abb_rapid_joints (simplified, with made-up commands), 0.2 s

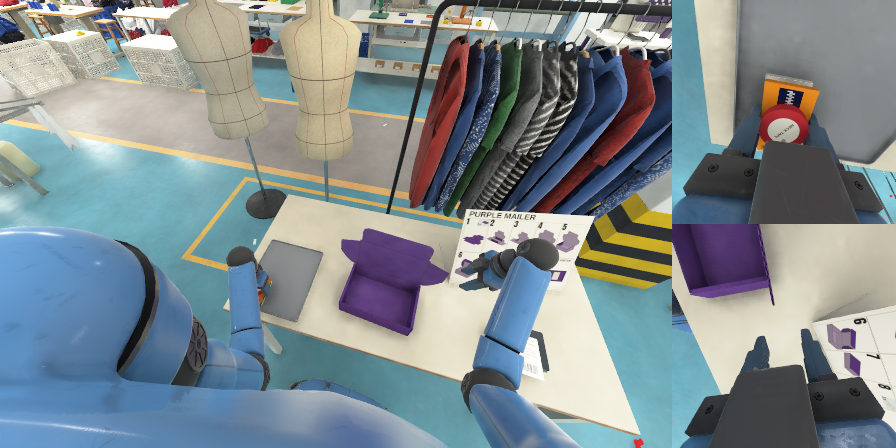R joints 11 20 97 20 -113 -92, 555 -239 198, 10 30 -95, 99 -4 10, 44. L joints 36 -1 96 0 -95 -30, 365 421 29, 0 0 -100, 10 -100 0, 54. Torso joints 781. Camera 103 25 882, 59 21 -78, 33 -94 0
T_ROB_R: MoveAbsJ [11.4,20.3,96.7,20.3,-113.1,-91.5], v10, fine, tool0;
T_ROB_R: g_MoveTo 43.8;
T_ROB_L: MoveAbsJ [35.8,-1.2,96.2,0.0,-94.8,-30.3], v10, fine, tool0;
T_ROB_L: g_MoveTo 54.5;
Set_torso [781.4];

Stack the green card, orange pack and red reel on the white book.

T_ROB_L: MoveAbsJ [35.8,-1.1,96.1,0.0,-94.8,-30.3], v10, fine, tool0;
T_ROB_L: g_MoveTo 70.5;
